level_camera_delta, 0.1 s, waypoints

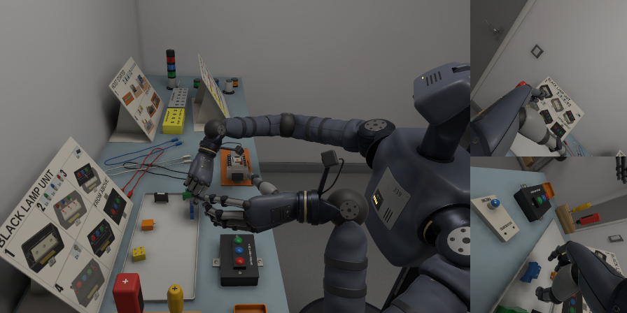R -100 672 810, -44 90 -4, 10 0 -99, 40, tips 15 9 124, 15 84 125, 6 43 74, -10 40 66, -21 39 59. L 11 404 513, -66 17 73, 74 -4 68, 96, tips 15 12 123, 21 -106 124, 4 -106 125, -13 -107 122, -28 -104 102. Base. Camera 753, 3 54 84, 100 -5 0

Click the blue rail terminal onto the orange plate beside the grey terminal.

R499504496500496503501t500500500i500500500m500500500r500500500l500500500 L500500500 B500500500
